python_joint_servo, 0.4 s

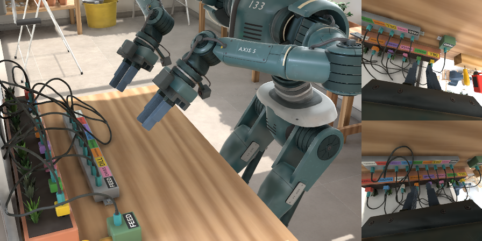R joints 107 27 -108 120 51 -66 89, 488 -16 183, 68 22 -70, -32 95 0, 24. L joints 109 66 -107 129 52 -68 74, 496 253 206, 72 2 -70, -3 100 0, 24. Torso joints 358. Base. Camera 767 1131 688, -33 -82 -46, -93 37 0
right.servo_j([1.864, 0.464, -1.884, 2.090, 0.884, -1.145, 1.546])
right.gripper.move(0.024)
left.servo_j([1.897, 1.146, -1.867, 2.253, 0.912, -1.190, 1.298])
left.gripper.move(0.024)
torso.move(0.358)
base.move(0.000, 0.000, 0.000)

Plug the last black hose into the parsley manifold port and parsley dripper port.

right.servo_j([1.871, 0.468, -1.868, 2.106, 0.901, -1.163, 1.544])
left.servo_j([1.898, 1.167, -1.864, 2.293, 0.910, -1.210, 1.309])
